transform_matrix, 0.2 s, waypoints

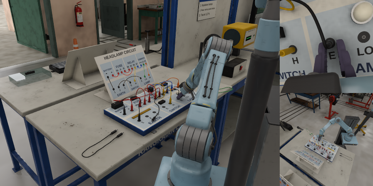R 183 -601 20, 51 -25 -82, -48 -88 -3, 17. Base. Camera 55 708 666, 25 -87 -43, -96 -28 0
matrix: 0.714 -0.475 0.513 0.183 -0.408 -0.879 -0.246 -0.601 0.568 -0.034 -0.822 0.020; gripper: 0.017
base: 0.000 0.000 0.000

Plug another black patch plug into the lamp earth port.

matrix: 0.714 -0.476 0.513 0.179 -0.409 -0.879 -0.247 -0.597 0.568 -0.033 -0.822 0.031
